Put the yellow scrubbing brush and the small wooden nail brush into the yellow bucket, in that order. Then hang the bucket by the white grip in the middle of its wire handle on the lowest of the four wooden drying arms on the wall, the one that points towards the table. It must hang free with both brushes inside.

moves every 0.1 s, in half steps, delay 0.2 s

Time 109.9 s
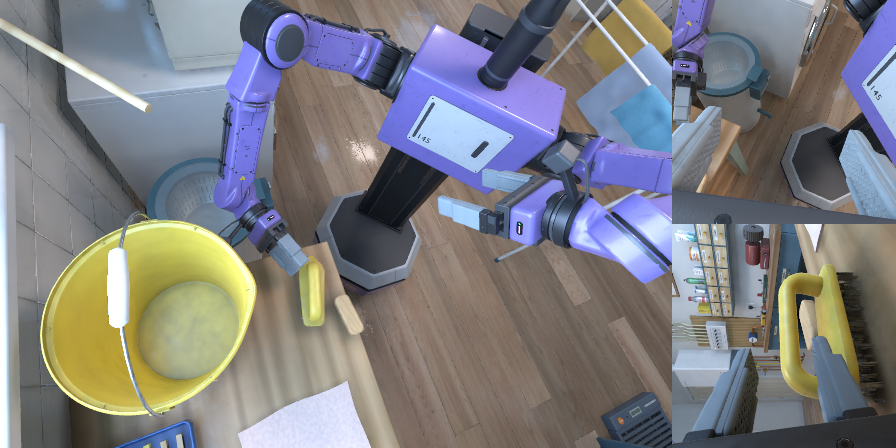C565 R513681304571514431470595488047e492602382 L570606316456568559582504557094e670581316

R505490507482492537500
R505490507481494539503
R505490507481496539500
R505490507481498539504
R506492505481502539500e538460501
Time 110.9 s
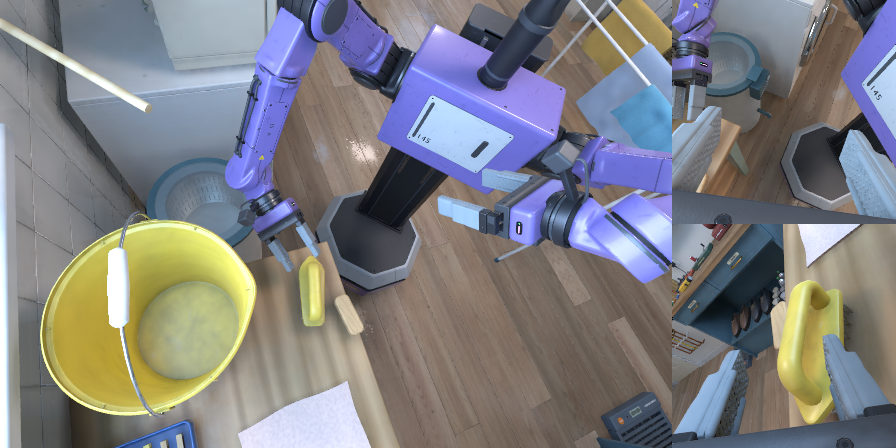C565 R516676306558535427423554466060e507586382 L570606316456568559582503557094e670581316

R515492497494516539500
R515492494497518539503e574462499
R515492491502520538500
R513494490506522536500
R513492490510524535500
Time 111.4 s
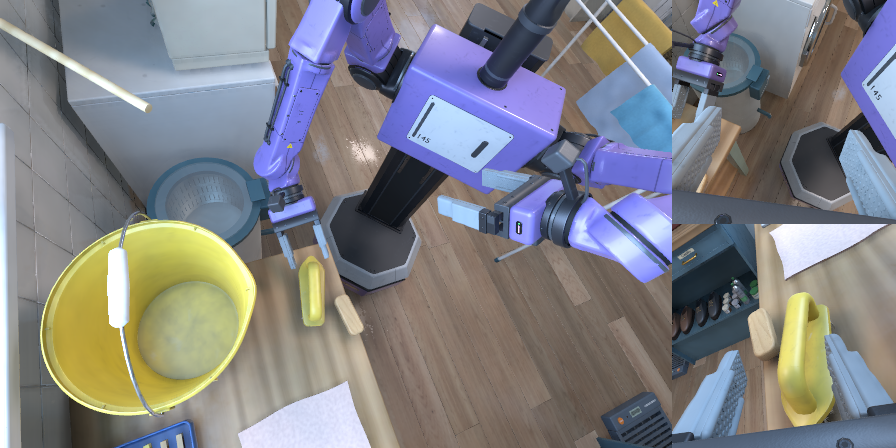C565 R519674305537545418407526473063e519577384 L570606317456568559582503557094e670581316

R512492492515524533500
R509492495514520527500
R507494495511516522500
R504496498505510512500e543496507
hold
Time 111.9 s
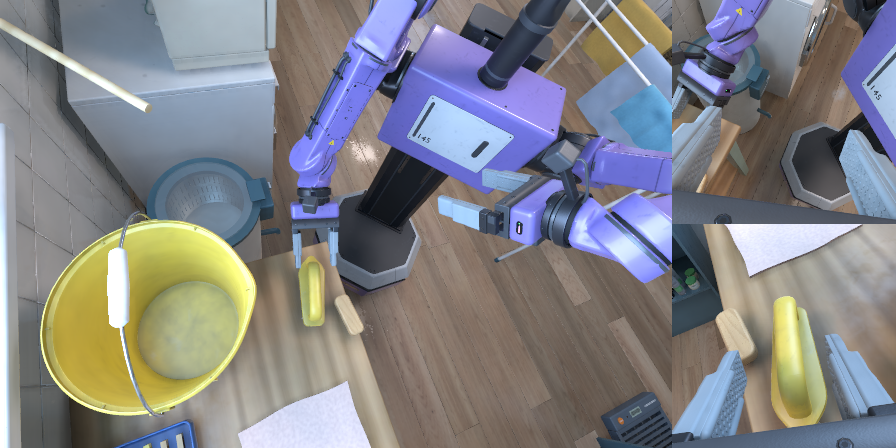C565 R521673303510558419401504490063e542571384 L570606316456568559582504557094e670581316

R498500499502502501500
R498500499
hold
hold
hold
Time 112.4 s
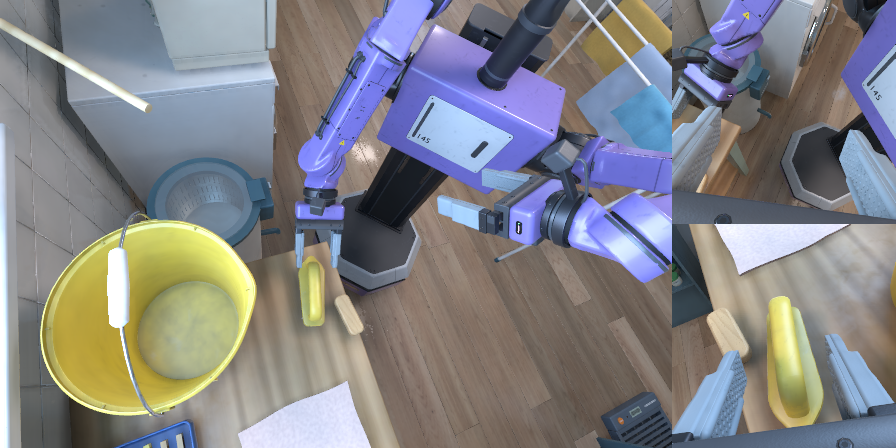C565 R521673303505560420400500494063e548570385 L570606317456568559582504557094e670581316

hold
hold
hold
hold
hold
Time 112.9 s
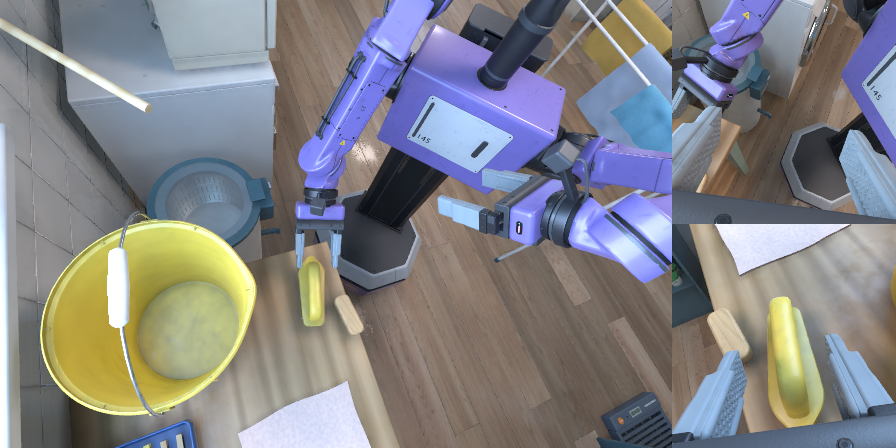C565 R521673303505560420400500494063e548570385 L570606317456568559582504557094e670581316

hold
hold
hold
hold
hold
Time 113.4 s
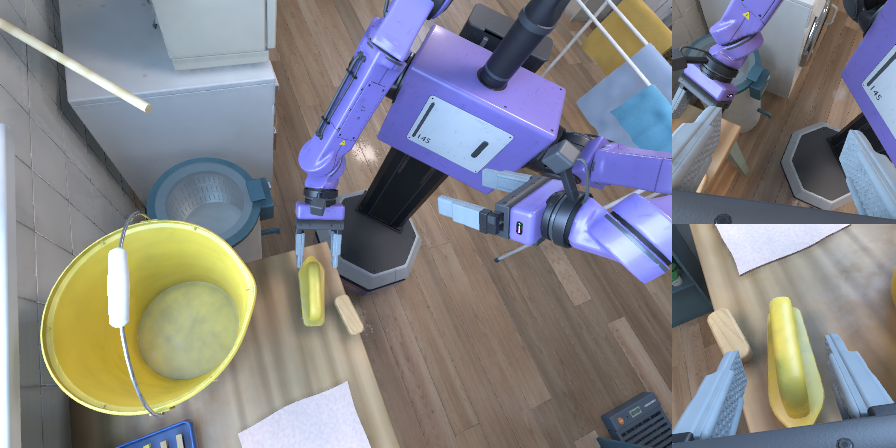C565 R521673303505560420400500494063e548570385 L570606316456568559582504557094e670581316

hold
hold
hold
hold
hold
